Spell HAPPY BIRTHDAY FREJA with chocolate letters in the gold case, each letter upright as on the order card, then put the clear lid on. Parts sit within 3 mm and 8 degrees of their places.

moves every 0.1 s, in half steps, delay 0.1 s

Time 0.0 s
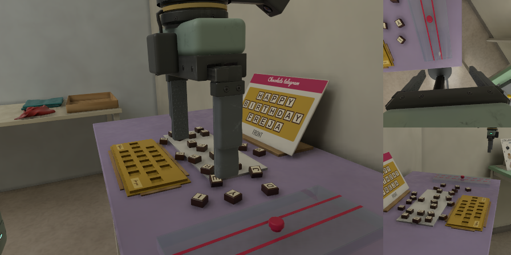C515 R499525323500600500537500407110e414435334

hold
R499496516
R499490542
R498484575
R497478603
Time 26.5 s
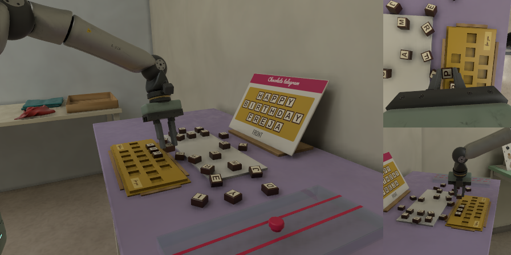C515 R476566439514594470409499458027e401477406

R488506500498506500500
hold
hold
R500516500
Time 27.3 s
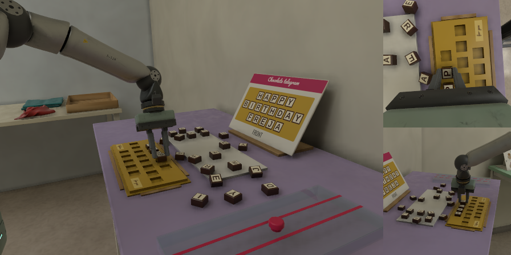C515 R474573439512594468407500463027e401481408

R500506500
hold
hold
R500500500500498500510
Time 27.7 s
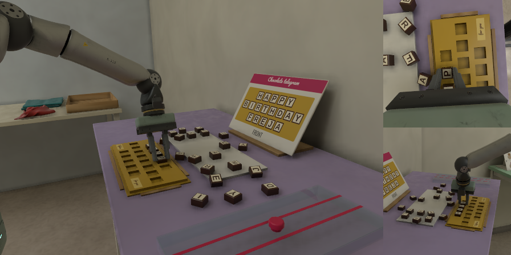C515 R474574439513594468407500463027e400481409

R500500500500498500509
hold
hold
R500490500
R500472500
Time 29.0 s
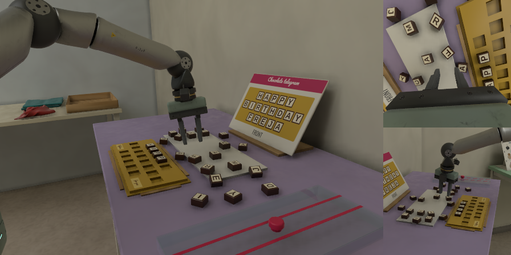C515 R504564451512599500401512494036e426483403

R620504548544534503500
R618506546546532506500
R605512542541528507500
R582518532531522507500
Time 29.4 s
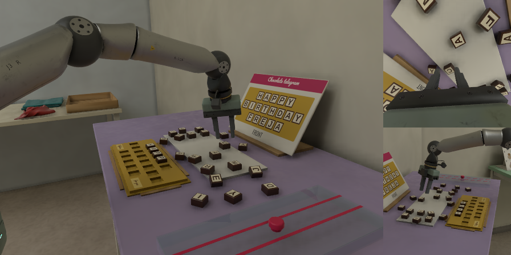C515 R529565461512595528403506522036e449497396

R551516521519514505500
R521508510510506502500
R503502505
hold
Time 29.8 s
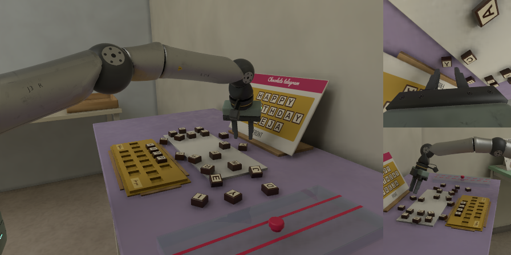C515 R538567464512591538405500531036e456504393

hold
hold
R500518502
R500534500
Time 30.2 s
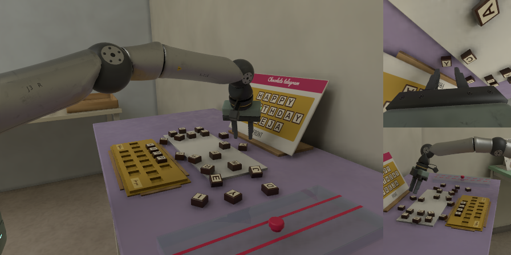C515 R538569465512591539405500531036e456505393

R500536500
R500526500
R500516500
hold
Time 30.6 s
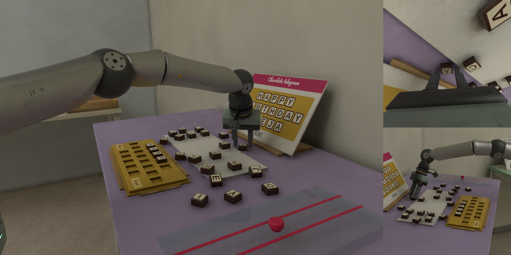C515 R539575465512591539405500531036e456507394

hold
R500498500500500500488
R500500500
hold
hold
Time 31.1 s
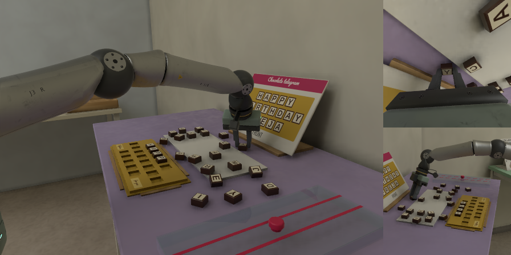C515 R539575465512591539405500531027e456507394

R500496500
R500470500500500500496
R498446500500496500500
R483450491494482497500e484468501
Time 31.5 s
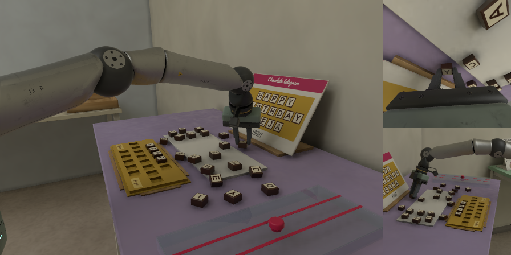C515 R538569465512591539405500530027e456505393

R465470480487466494500e472458512
R442482468481444493500
R428488458477426494500
R418492454476418496500
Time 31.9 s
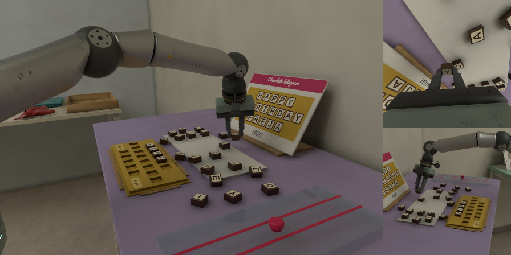C515 R527564458503595530401507490027e448493395

R416494454478416498500
R419494452481414503500
R421496452485414506500
R418500454488414510500e470466497
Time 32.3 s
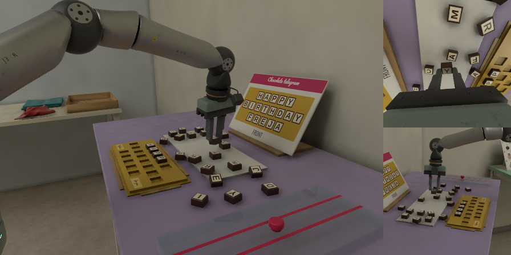C515 R509563448489598514427502431027e441482394

R418502454492414513500
R420506454495414515500
R421506452499416518500
R419508452500416522500
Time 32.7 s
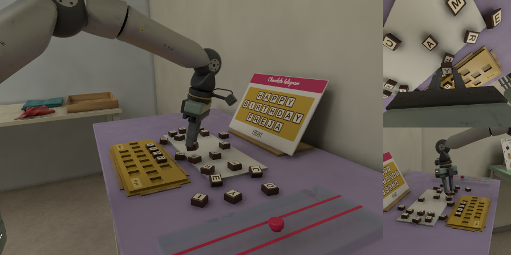C515 R491564438474597499484495401027e436474392

R422510455502420525500
R439516464504436523500
R456518472505454517500
R476512486502476511500
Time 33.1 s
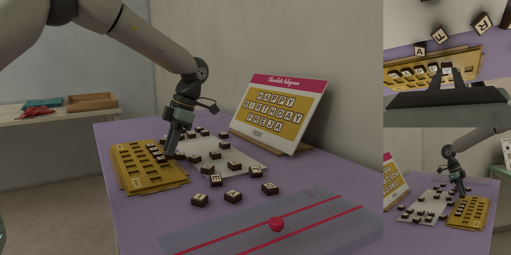C515 R477567430463592486533499406027e435471390

R492504497499492504500
hold
hold
R500514500
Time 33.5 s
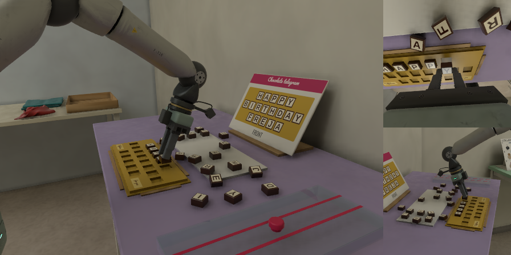C515 R476567429462591485537500407027e435471390

R500526500
R500528500
R498522500
R500512500502500498500
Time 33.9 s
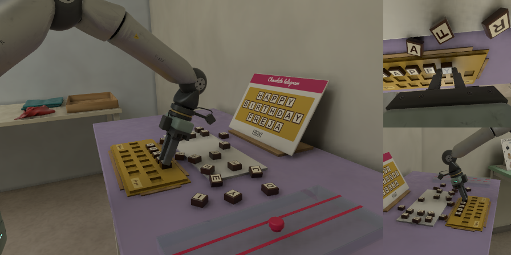C515 R476573429462591485537500407027e436474391

hold
R500502500500500500500
hold
R500502500500500500510
R500502500500500500509
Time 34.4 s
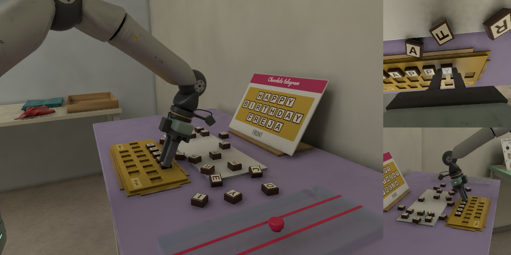C515 R476573429462592485537500407037e436473391

hold
hold
R500496500
R500480500
R499464504e486488498
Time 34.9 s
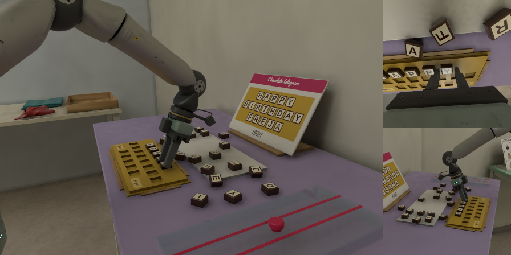C515 R476572429462591485537500407036e436473390

R497464528499504494500
R494472558498510488500
R493482592499516480500
R491490616500520474500
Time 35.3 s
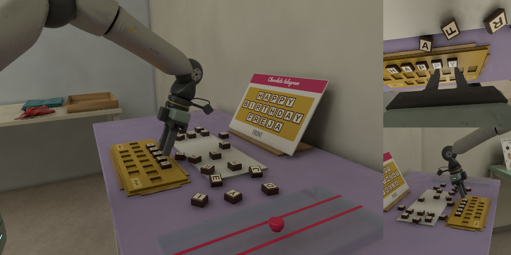C515 R476565438468594486532497405036e431473394

R489496628503520472500
R490500630503522472500
R490506630505522472500
R491514626505522472500
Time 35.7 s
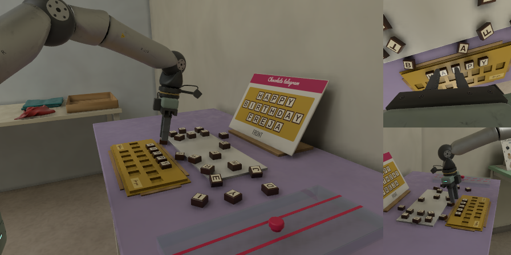C515 R474564466486599491515493401036e426486405

R493520602506518477500
R494524574505512485500
R498514538503506492500
R502506512503502496500
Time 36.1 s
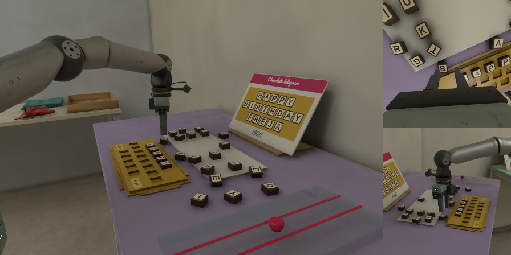C515 R472568486500600494503494400036e426503411

hold
R500500500
hold
R500502500
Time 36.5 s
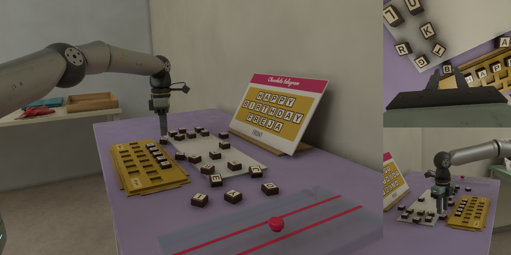C515 R472568486501600495502495400036e426503411

R498516500500500502500
R496530497
R498530498
R496522499
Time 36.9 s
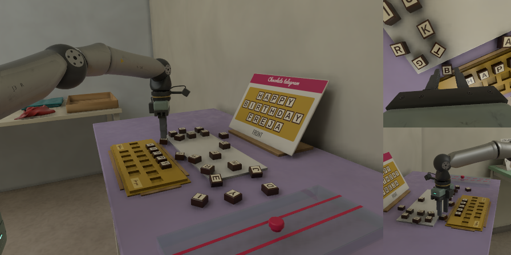C515 R472573486500600495502495400036e425504412

R498514500
hold
hold
R500500500500502500488
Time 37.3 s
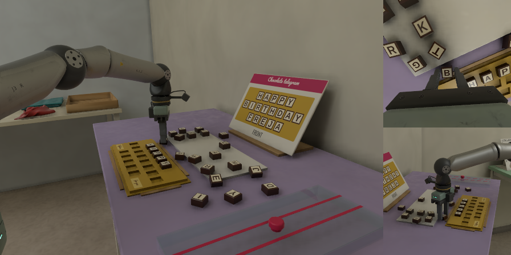C515 R471575486500600495502495400036e425504412

hold
hold
hold
R500494500
R500472500
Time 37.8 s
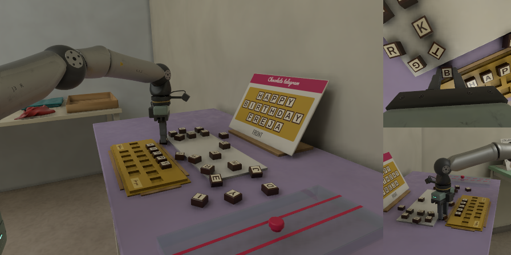C515 R471575486500600495501495400027e425504412

R496448499500498500500
R476448496503490496500
R449464491505478493500e428412492
R417480486506468489500
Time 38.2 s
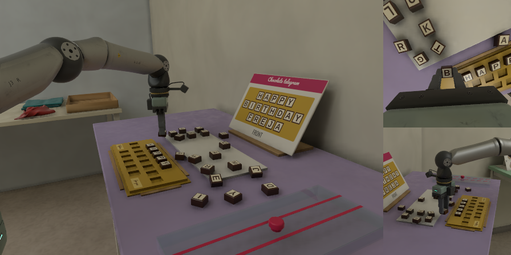C515 R468566486502600497507497400027e418492410

R399494483507462485500
R407512485507464485500
R431524488504472488500
R464520494501486494500
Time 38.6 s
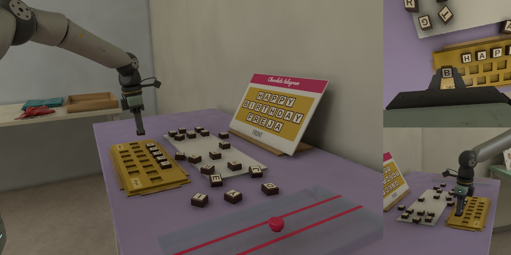C515 R447567482513599504535500406027e399476406

R488508498
hold
R500500500
R500500500
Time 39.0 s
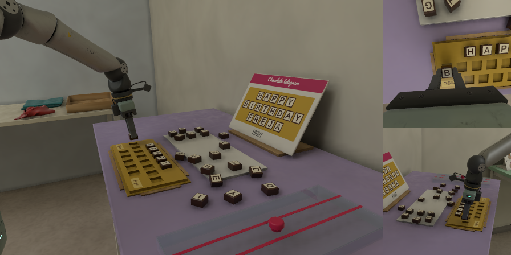C515 R445568482513599505536499407027e398475405

R500514500
R500530500502500502500
R500532500
R502526500
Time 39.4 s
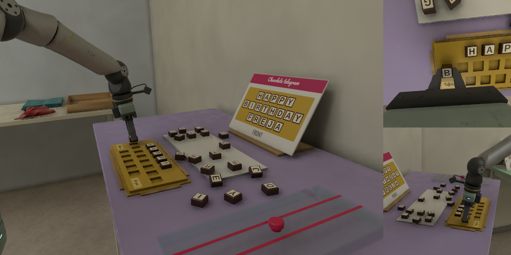C515 R445572482512599505536500407027e398477406

R500516500
hold
hold
R500502500500500500510
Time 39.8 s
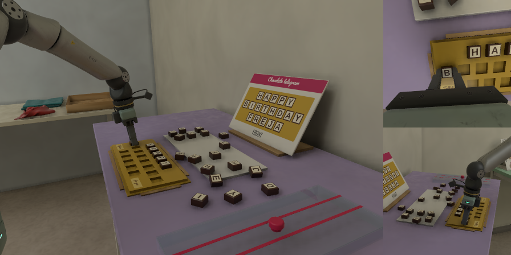C515 R445575482512599505536501407027e399478407

R500502500500500500509
hold
hold
R500490500
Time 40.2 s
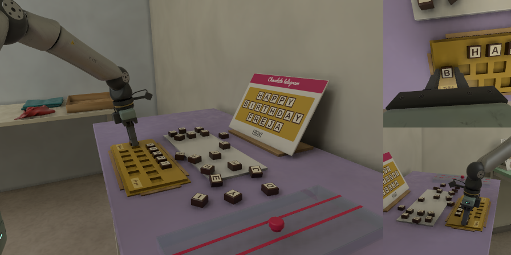C515 R445575482512599505536501407036e399478407

R500472500
R506464489500508500500
R518472466502524502500
R534480441505542505500
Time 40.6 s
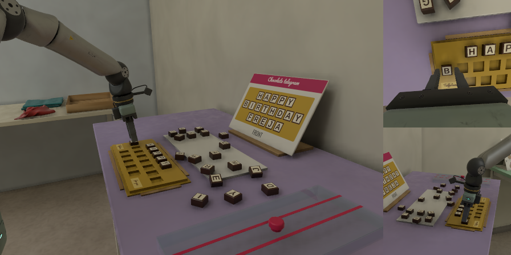C515 R447569479512599505528501404036e398473404

R551486411505562507500
R558490394507576507500e502458466
R561492391507580507500e503462468
R561492391505580507500
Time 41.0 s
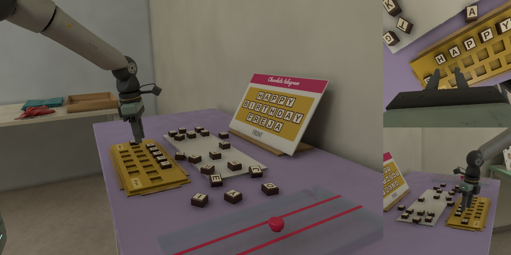C515 R457567460510599505482506402036e399464397

R563494391505578507500
R561496391503578507500
R561498391503580507500
R563500391503580507500
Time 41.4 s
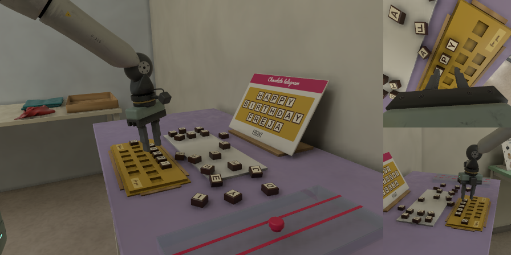C515 R471565436507600503429507430036e404458391

R562500393501578506500e524496492
R561502391501578506500e527502496
R561504391501580504500e533506497
R563504391499580504500e541510499
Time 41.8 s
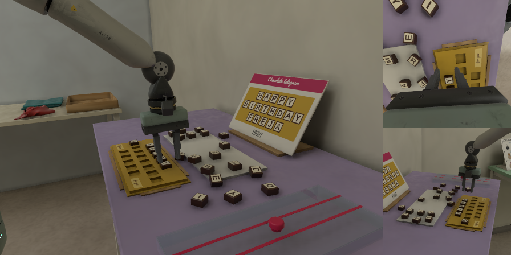C515 R486566408503600502400504492036e410458389

R561508392499578506500e546516502
R555510402499570504500e548522504
R543512422500556502500
R526512452498536502500
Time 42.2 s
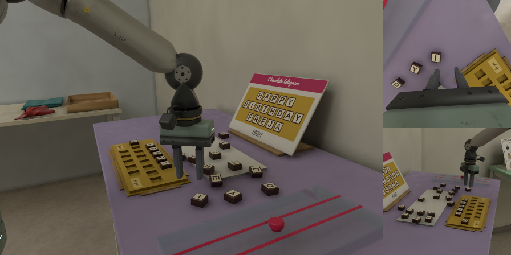C515 R497567389501600501408501540036e420462389

R512508480
R503502496500502500500
R500500500
hold
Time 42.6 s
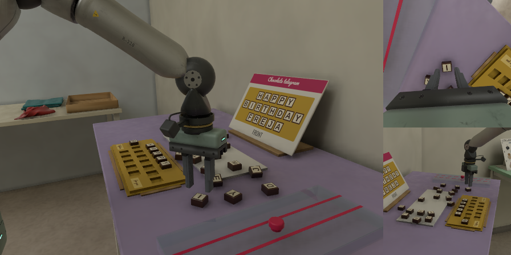C515 R500569385500600500413500550036e422463389

R500508500
R500522498
R500532498500502500500
R498530500
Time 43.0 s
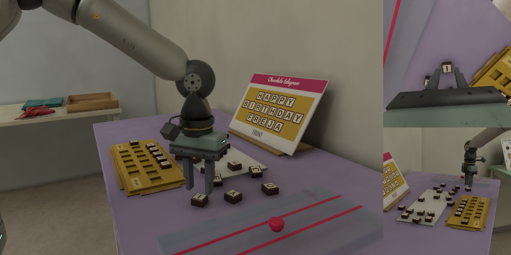C515 R500572384500600500413500550036e424465390

R500520500
R500508500
R500502500
hold
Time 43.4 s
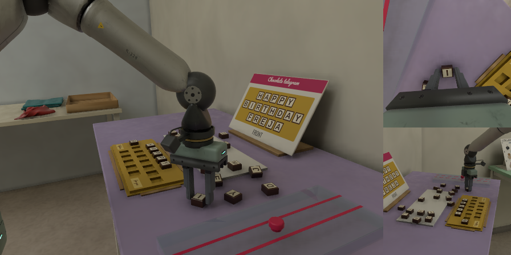C515 R500576384500600500414500550036e425466391

hold
R500500500500500500488
hold
hold
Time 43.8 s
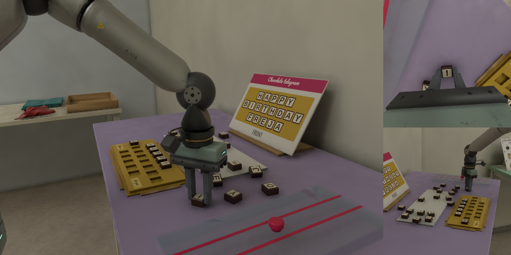C515 R500576384500600500414500550027e425466391

hold
R500486500500500500496
R500458500
R494446511500492500500
R483460530500476500500
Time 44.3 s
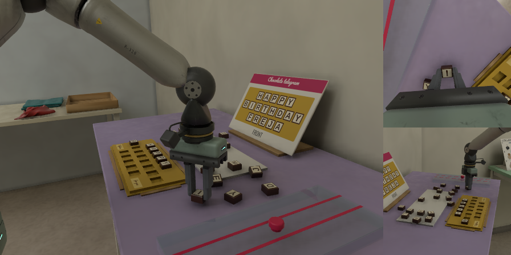C515 R499570384500600500413500550027e422462389

R469478554498456500500
R454486580498436500500e459484501
R446490594500424500500e459486501
R443492598502420500500e464488500
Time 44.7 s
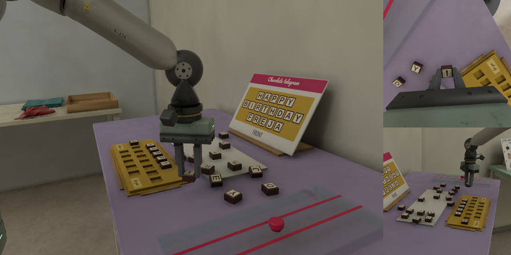C515 R491565398501600500401501513027e413459388

R443494598500420502500e469492501
R443496600500420502500e475496502
R443496600502420500500
R443498598502422500500
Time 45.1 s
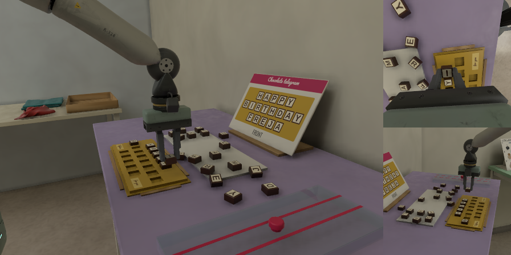C515 R479564420500600500412500452027e408458389

R443500598500422500500
R443504598500420500500
R443504598502420500500
R443506598502422502500
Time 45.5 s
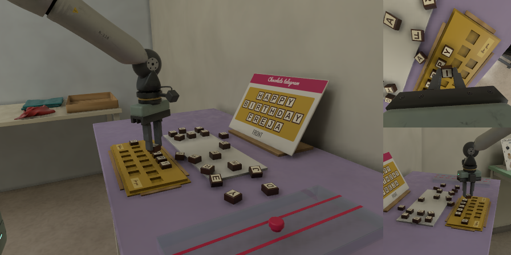C515 R466564442500600500456500410027e406461392

R443508598500422500500e495532532
R443510598500420500500e492538535
R447512588500428500500
R460516568502444500500
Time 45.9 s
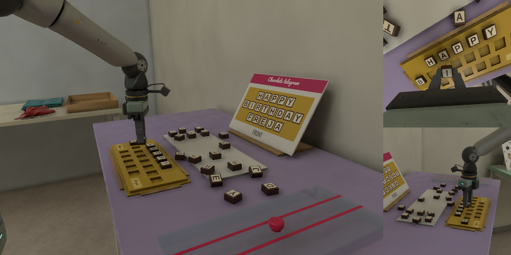C515 R454566464500600500515500401027e405468400

R474514544502464500500
R491508519502484500500
hold
R500500500
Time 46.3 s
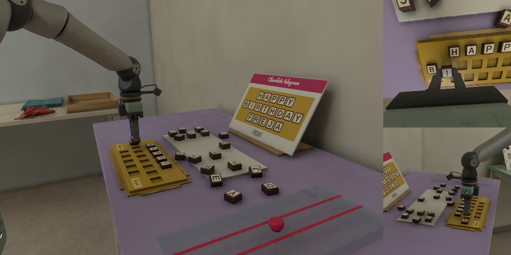C515 R449568472500600500537500407027e405471402

hold
R500506500
R500522498498502500500
R500532500
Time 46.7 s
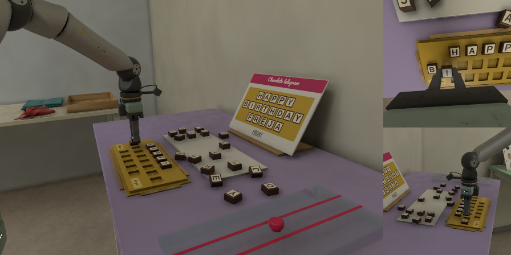C515 R449569472500600501536501407027e405472403

R498530500
R500520500
hold
hold
